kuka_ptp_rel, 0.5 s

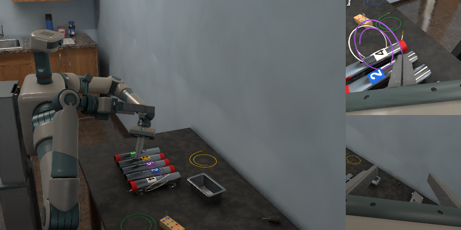R joints 15 71 61 141 -82 91 9, 393 -428 575, 92 25 -29, 35 -86 37, 128. L joints 69 44 -91 112 118 -48 -57, 443 16 130, -32 -74 -59, -94 32 10, 1. Torso joints 745. Base. Camera 206 -1611 1085, 23 89 -40, 97 -24 2

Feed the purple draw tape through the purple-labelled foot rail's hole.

L: PTP_REL {A1 -1.22, A2 1.00, A3 -0.08, A4 0.24, A5 -0.37, A6 0.12, A7 -1.21}
L: GRIP(0.2)
